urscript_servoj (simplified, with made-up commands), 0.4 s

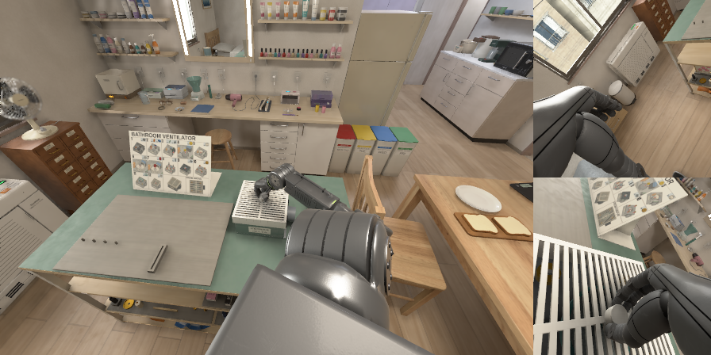R joints -24 42 31 94 45 -54 2, 368 -567 139, -1 -1 -100, 93 -36 0, 19, tips 12 21 104, 20 52 105, 5 53 105, -9 36 47, -18 35 43. L joints -57 73 75 129 79 -75 23, 383 415 421, 0 0 -100, -100 0 0, 81, tips 13 10 103, 18 -89 104, 3 -90 105, -11 -90 102, -24 -88 86. Torso joints 880. Base. Head -62 42. Camera 89 -74 758, 34 -66 -67, -89 -46 0
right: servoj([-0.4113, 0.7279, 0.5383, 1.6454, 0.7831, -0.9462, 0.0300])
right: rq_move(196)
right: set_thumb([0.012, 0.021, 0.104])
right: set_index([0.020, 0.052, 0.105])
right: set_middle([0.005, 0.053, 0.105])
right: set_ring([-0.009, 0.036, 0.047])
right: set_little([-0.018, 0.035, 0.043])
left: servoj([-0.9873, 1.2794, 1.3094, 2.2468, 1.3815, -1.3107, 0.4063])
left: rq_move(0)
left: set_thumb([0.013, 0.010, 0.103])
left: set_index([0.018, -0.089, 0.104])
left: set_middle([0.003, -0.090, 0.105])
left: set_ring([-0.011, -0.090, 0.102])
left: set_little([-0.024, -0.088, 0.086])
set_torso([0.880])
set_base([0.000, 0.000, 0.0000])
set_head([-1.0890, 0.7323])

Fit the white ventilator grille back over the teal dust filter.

right: servoj([-0.3979, 0.7198, 0.5174, 1.6107, 0.7812, -0.9179, 0.0131])
right: rq_move(243)
right: set_thumb([0.013, 0.039, 0.099])
right: set_index([0.018, 0.044, 0.102])
right: set_middle([0.004, 0.044, 0.102])
right: set_ring([-0.009, 0.035, 0.047])
right: set_little([-0.018, 0.035, 0.042])
left: servoj([-0.9871, 1.2855, 1.3093, 2.2475, 1.3805, -1.3122, 0.4125])
set_base([0.000, 0.000, 0.0002])
set_head([-1.0872, 0.7321])
